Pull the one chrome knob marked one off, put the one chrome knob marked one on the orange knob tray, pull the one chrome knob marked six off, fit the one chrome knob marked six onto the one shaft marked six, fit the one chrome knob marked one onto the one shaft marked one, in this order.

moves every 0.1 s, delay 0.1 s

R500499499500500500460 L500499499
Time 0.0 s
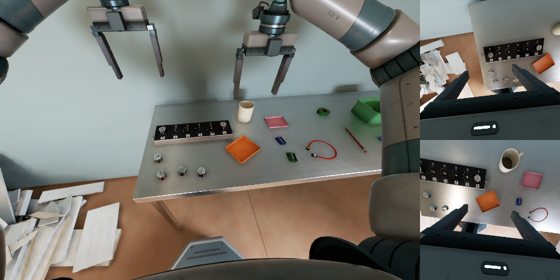C549 R538566361500600500599500513128e611531331 L440555370500600500599500513128e387522313

R495505503500500500460e495498502 L489499497e494497495
R486515511500500500460e490493504 L472499495e482490485
R476526520500500500466e483487506 L452499492e469483472
R468534526e476486509 L437499491e463478464
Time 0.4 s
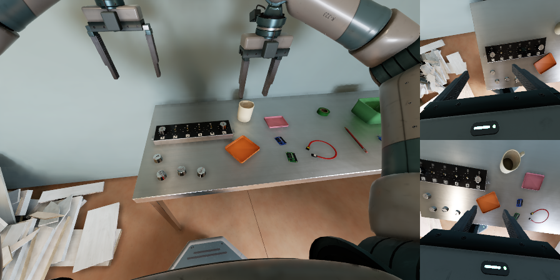C549 R534570364500600499599500513054e608529332 L433555369500600500599501513128e381519308

R465539529e470495514 L429499490e463476459
R465542531e466508518 L427499490e465479459
R467545531e466519520 L428499490e468489464
R469549529e467525519 L429499490e471500470
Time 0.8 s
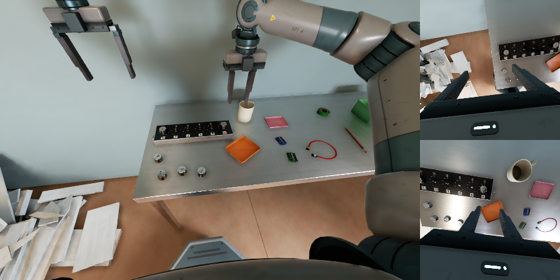C548 R524584374500600499599500513054e599529337 L410555366500600500599500512128e370512295

R474550524 L430499490e474507476
R480551518 L432499490e477509479
R487546511 L439499491
R494540505 L449499492
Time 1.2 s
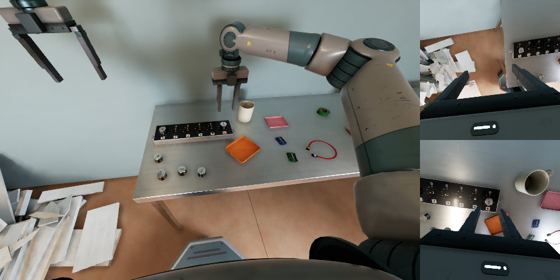C549 R516598381500600499599500513054e592535340 L390555363500600500599500512128e363514287

R499529501 L465499494
R501517500
R501507500
L500498499
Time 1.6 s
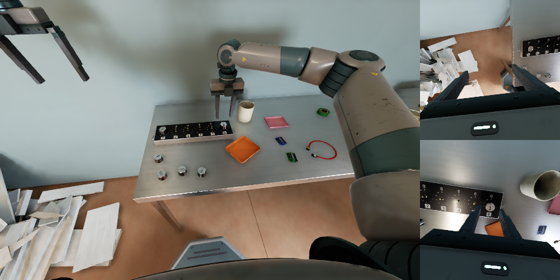C548 R515608382500600500599500513054e591542342 L378555361500600500599500513128e358516283

R501500499
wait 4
L502498498
R502498498 L503498498
hold
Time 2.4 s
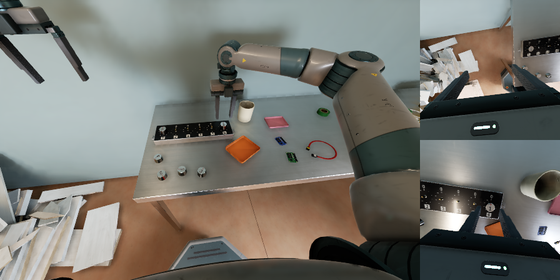C548 R515608382500600500599500513054e591542342 L378555362500600500599500513128e358516283

L502498498
hold
hold
hold
R501513498
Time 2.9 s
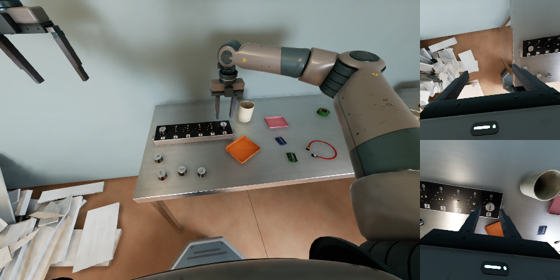C548 R516608382500600500599500513054e591542342 L378555361500600500599500513128e358516283

R502526497
R502536497
R502534498
R502527499
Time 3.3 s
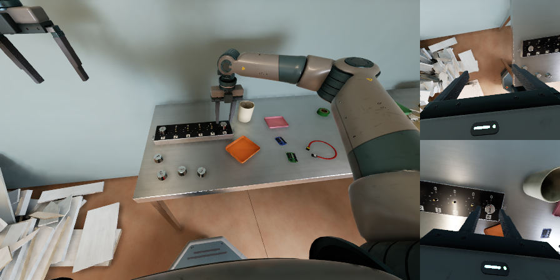C548 R516616381500600500599500513054e592545342 L378555361500600500599500513128e358516283

R502519498
R501511498
hold
hold
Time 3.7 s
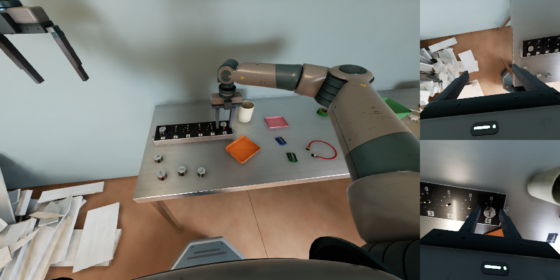C548 R516623381500600500599500513054e592550342 L378555361500600500599500513128e358516283

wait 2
R501501499
R501503499
R501505500
R501505500
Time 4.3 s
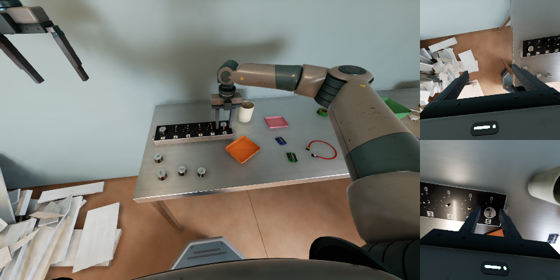C548 R516623381500600500599500513054e592550342 L378555361500600500599500513128e358516283

R501505499
R501499499
hold
hold
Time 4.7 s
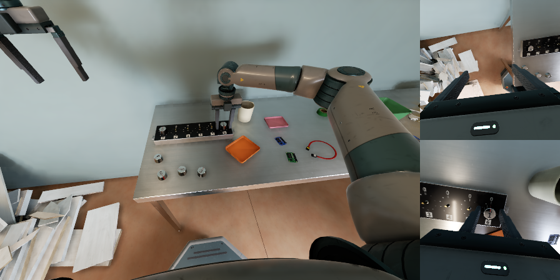C548 R516624381500600500599500513054e592551342 L378555361500600500599500513128e358516283

hold
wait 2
R501499499500500500460
R501499499500500500460
R501499499500500500460
